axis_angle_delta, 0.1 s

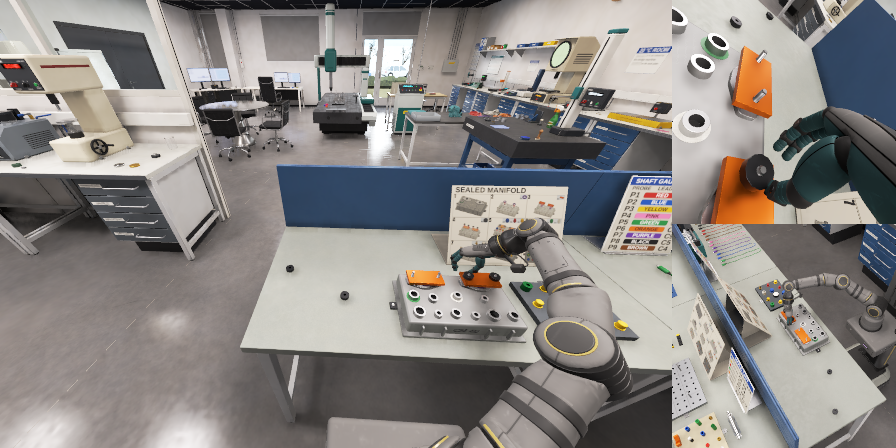R 536 -218 102, 1 -1 -100, 53 85 0, 29, tips 7 21 103, 20 62 105, 5 62 105. Base. Camera 28 162 638, 81 4 -59, 5 -100 0

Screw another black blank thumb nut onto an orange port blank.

position: -1.4 -0.1 0.0; rotation: 0.02 0.04 1.00 3.1; gripper: 3.7; thumb: 0.3 -0.8 0.1; index: 0.0 0.0 0.0; middle: 0.0 -0.1 0.0
